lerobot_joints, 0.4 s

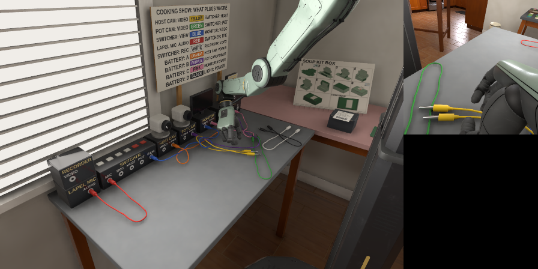R joints 34 32 38 13 -112 -121, 405 -207 47, -45 -7 -89, -12 99 -2, 16, tips 22 32 129, 23 81 130, 8 52 90, -14 49 79. Torso joints 805. Base. Camera 24 727 635, 46 -75 -48, -85 -53 1
{"j1.pos": 34.1, "j2.pos": 32.1, "j3.pos": 37.9, "j4.pos": 13.0, "j5.pos": -112.0, "j6.pos": -121.3, "grip.pos": 14, "thumb_x.pos": 22.2, "thumb_y.pos": 31.6, "thumb_z.pos": 128.7, "index_x.pos": 22.9, "index_y.pos": 81.3, "index_z.pos": 130.4, "middle_x.pos": 7.8, "middle_y.pos": 52.1, "middle_z.pos": 89.6, "ring_x.pos": -13.7, "ring_y.pos": 48.8, "ring_z.pos": 79.2, "t1.pos": 805.2, "forward.pos": 0.0, "left.pos": 0.0, "turn_left.pos": 0.0}

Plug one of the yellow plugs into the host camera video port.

{"j1.pos": 36.4, "j2.pos": 21.6, "j3.pos": 60.1, "j4.pos": 11.7, "j5.pos": -113.6, "j6.pos": -123.1, "grip.pos": 33, "thumb_x.pos": 18.5, "thumb_y.pos": 14.2, "thumb_z.pos": 143.2, "index_x.pos": 19.6, "index_y.pos": 96.3, "index_z.pos": 143.2, "middle_x.pos": 7.8, "middle_y.pos": 52.1, "middle_z.pos": 89.7, "ring_x.pos": -13.7, "ring_y.pos": 48.5, "ring_z.pos": 78.9, "t1.pos": 805.2, "forward.pos": -0.1, "left.pos": 0.0, "turn_left.pos": 0.0}
